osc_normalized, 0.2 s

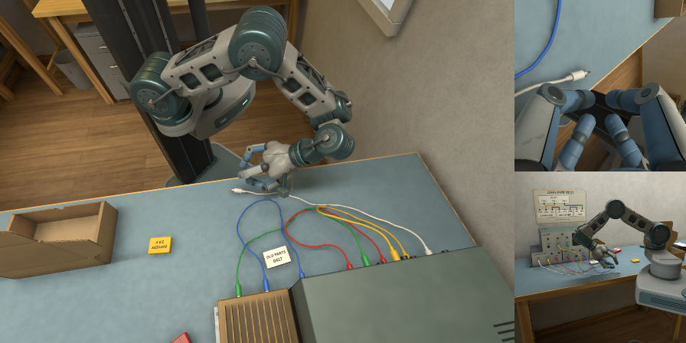R 361 -118 82, -66 -38 -65, -75 39 54, 25, tips 0 -22 158, 22 0 157, 0 22 157, -22 0 157. Base. Camera 606 -381 664, -33 41 -85, 79 61 -1

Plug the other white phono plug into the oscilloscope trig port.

[-0.015, -0.045, -0.027, 0.000, 0.000, 0.000, 0.68, 0.000, 0.000, 0.000, 0.000, 0.000, 0.000, 0.000, 0.000, 0.000, 0.000, 0.000, 0.000, 0.000, 0.000, 0.000]
